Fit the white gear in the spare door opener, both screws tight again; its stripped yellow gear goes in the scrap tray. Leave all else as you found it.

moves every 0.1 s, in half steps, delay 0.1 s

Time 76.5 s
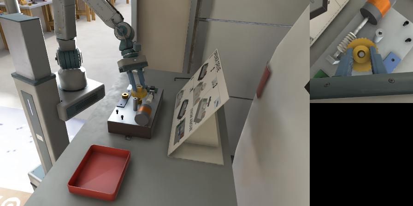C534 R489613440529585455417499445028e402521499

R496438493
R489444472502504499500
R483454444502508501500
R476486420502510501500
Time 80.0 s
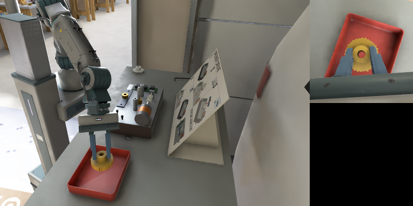C534 R466628358511585448402500479028e408546450

R496544499500502500500
R498530499
R499520498
R499518496
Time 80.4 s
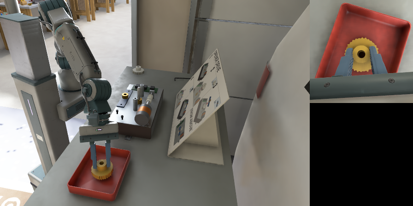C534 R466637359511585448402500480028e410548449

R499512498
R499506498
hold
hold
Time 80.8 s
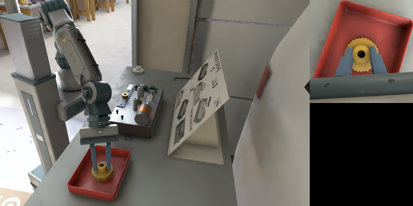C534 R466639358511585448402500480028e411549448

R499504498501500502519
hold
hold
hold
R499490496
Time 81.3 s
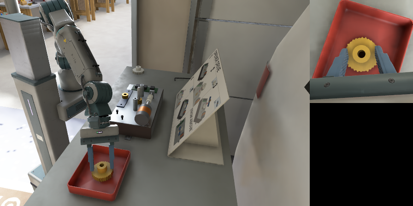C534 R466639359510585448402499480047e411549448

R499470498
R500452513500496500500
R501446539502492501500
R504454568505488503500
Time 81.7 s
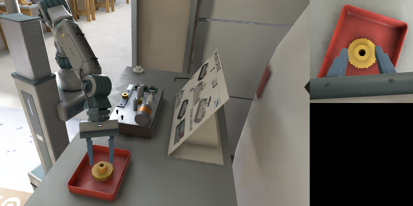C534 R466632361511585448403499478047e410547450

R505468593505484503500
R505480607506482505500
R502482612506480505500
R502484612506480505500
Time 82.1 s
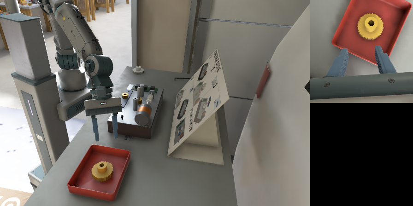C534 R467625380514587452406497467047e405536462

R504482611505480503500
R506482611507482504500
R504482610507482504500
R504484611505480503500
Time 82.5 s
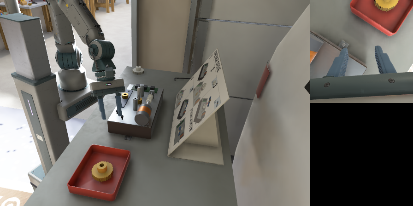C534 R467621404518589457411496454047e401527478

R504486611505480503500
R507490613505480503500
R510494610505480503500
R510496612505480503500
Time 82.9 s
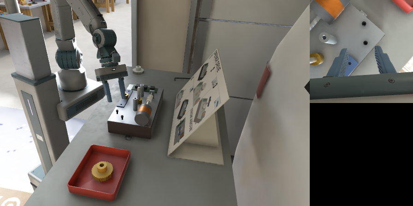C534 R469618428522590462419496442047e398522496

R510500612504480501500
R512504611504478501500
R512508611504478501500
R512510611504480501500e473502564
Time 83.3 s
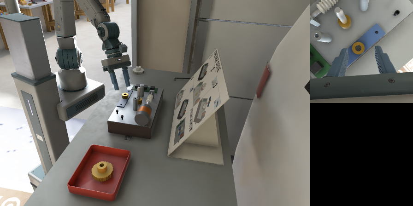C534 R471618451526591468429496430047e396520514

R513512613504480501500
R515514612504480499500
R512514609502480499500e470504532
R512514609502480499500e469504522
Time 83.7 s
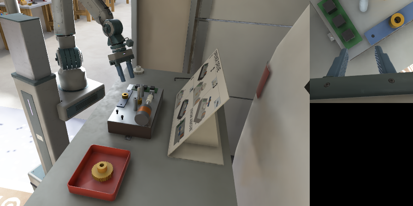C534 R474620475531591473439497421047e390520525

R512514609504478499500e475504520
R512514611504478499500
R510514612502480499500
R510514610502480499500
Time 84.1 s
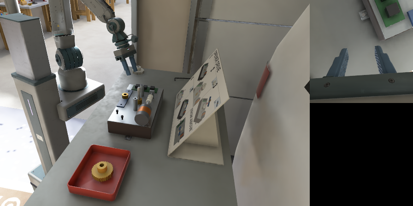C534 R477623499534592479451498413047e384521529

R510514610501480498500e501502516
R510512610501478498500e507502517
R508512610501478498500
R507512607501480498500
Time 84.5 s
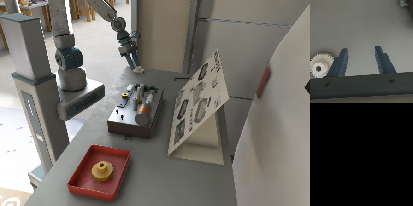C534 R479626522538591484465498406047e382522532

R508512604501480496500e527500513
R506508590501484498500e530502516
R503506566501488498500
R500502535502492499500
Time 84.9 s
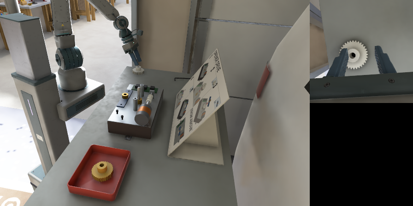C534 R481629543542590489476499403047e385522534

R496498514
R494496500500498500500
hold
hold
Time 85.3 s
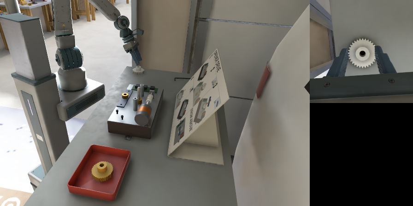C534 R481629547542590490479499402047e387522534

R494510493502500499500
R494528493
R494536493502500499500
R494532493
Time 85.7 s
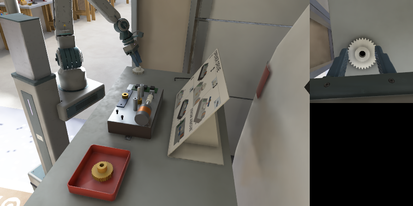C534 R481634547542590491479500402047e389522534

R494526495
R494520495
R495510497
R495502497
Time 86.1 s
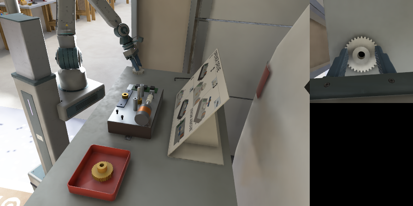C534 R481639547542590491479500402047e393523538

hold
R497496497
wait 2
R495494497
R495492497
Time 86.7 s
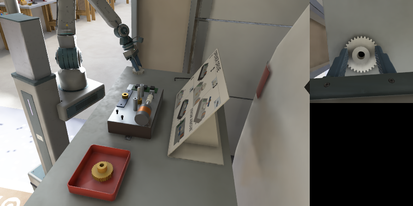C534 R481640547542590491479500402047e394523538

hold
R495496497499500498500
hold
hold
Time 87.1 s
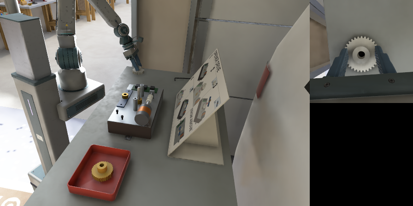C534 R481639547543590491479500402047e393523538

R497496497502500499460
R497496497502500499460
R495496497500500500471
hold
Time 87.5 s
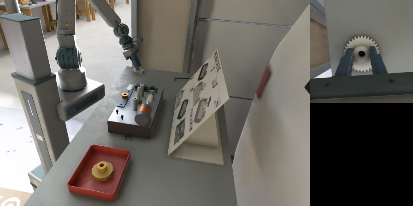C534 R481639547543590492479501402029e393523538

R494484495
R494464493
R496446478500504500500
R496438453500510500500e465498488
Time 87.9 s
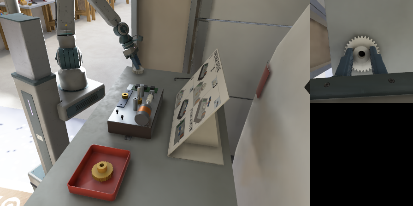C534 R481636547543590491479500402029e392522536

R497438428500516500500e464500498
R498440411501520502500e471502502
R501448398501522502500e485502500
R503456391501522502500e499500498
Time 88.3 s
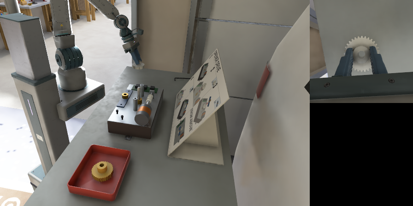C534 R482625535541590488470500405029e383522532

R503462391501522502500e511498497
R505466390501522502500e519498494
R505470390501522502500
R502470389500524500500
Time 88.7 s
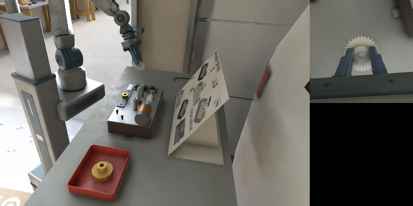C534 R484617513537591483456501410029e383522531

R503470391498524501500
R503472391498522501500
R505472390498522501500
R505472390500522500500
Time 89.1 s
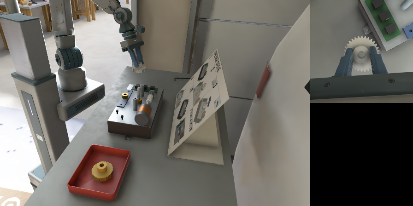C534 R485610491533591477442500419029e387521526

R503470393500522500500
R503470391498522499500
R503472391498522499500
R505472392498522499500
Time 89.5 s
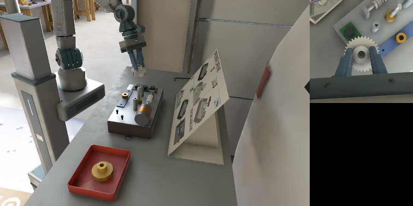C534 R487604469529591471430500429029e393520518

R506478394498522499500
R505494398497520497500
R502512416497518497500
R500524446
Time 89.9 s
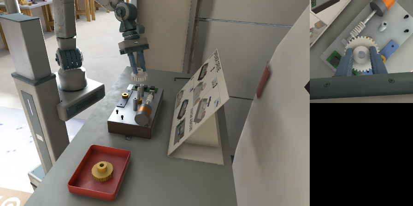C534 R489600447526590466419500441029e399520507

R499524475500504500500
R500514492500502500500
hold
hold
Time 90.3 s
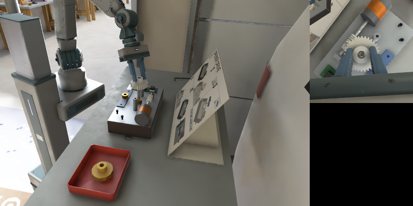C534 R489604440524590464416500445029e402521502

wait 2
R498502499
R498504499
R497504497
hold
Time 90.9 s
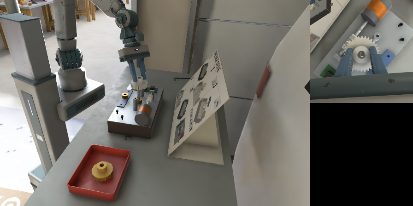C534 R489604440524590464416500445029e402521502

hold
hold
R498506501
R497510503
R496514501
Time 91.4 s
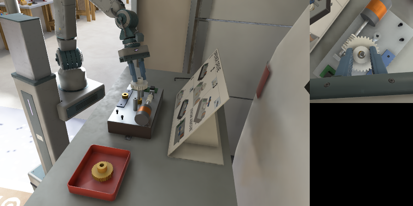C534 R489604440524590464416500445029e402521502

R496516499e499500496
R498520499
R497524497
R500532500
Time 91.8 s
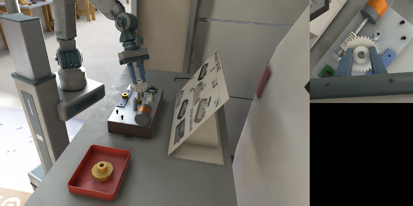C534 R489607440524590463416500445029e402521500

R499540498
R498542499
R498540499
R498530499
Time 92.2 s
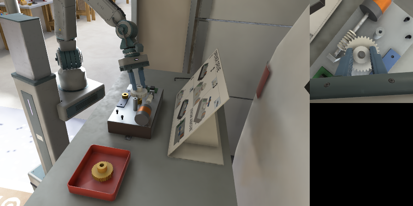C534 R489615440524590464416500445029e404522497

R498522499
R499514498
R499512498
hold
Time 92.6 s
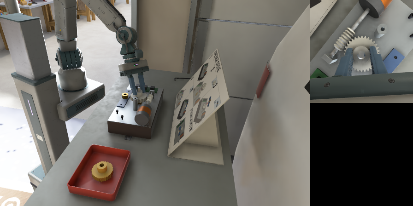C534 R489620440524590463416500445029e406523495

R498506501
hold
hold
R498500499500500500500
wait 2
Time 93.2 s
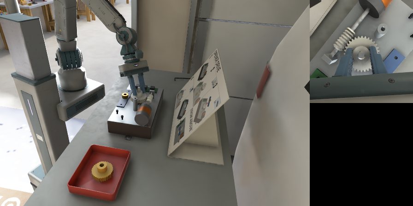C534 R489620440524590463416500445029e406523495

hold
R499502498500500500517
hold
hold
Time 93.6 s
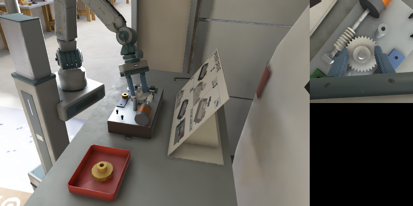C534 R489620441524590463416500445046e406523495

hold
R496496499502500499500
R493484504
R480478510
R458486519498498501500
